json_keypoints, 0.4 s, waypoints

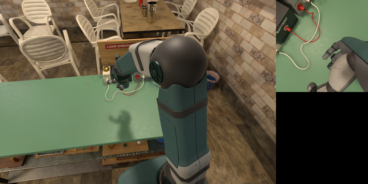R 582 142 200, 45 64 -63, 1 -71 -71, 43, tips 15 7 118, 15 86 119, 6 44 75. Base. Head -15 49. Camera 16 153 769, 64 -17 -75, -26 -97 0
{"arm": {"points": [528.3, 65.5, 275.6, 581.6, 164.0, 222.2, 581.9, 119.4, 177.6], "thumb": [14.8, 7.0, 118.3], "index": [15.0, 86.4, 119.1], "middle": [6.5, 43.8, 74.5]}, "base": [0.0, 0.0, 0.000], "head": [-0.263, 0.848]}

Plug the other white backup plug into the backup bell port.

{"arm": {"points": [540.2, 195.2, 233.4, 567.7, 303.4, 179.4, 578.8, 260.5, 135.2], "thumb": [14.8, 6.9, 118.3], "index": [14.8, 86.5, 118.9], "middle": [6.5, 43.8, 74.6]}, "base": [-0.1, 0.0, 0.000]}
